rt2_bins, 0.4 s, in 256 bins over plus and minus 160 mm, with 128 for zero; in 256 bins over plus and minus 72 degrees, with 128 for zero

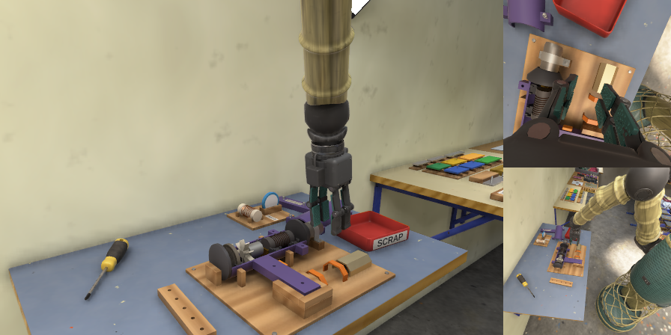R 486 -524 103, -6 -13 -99, -88 47 -1, 43. Base. Camera 344 240 411, 38 -89 -25, -92 -39 1

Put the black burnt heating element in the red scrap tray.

0 174 132 129 114 136 127 163 128 128 128
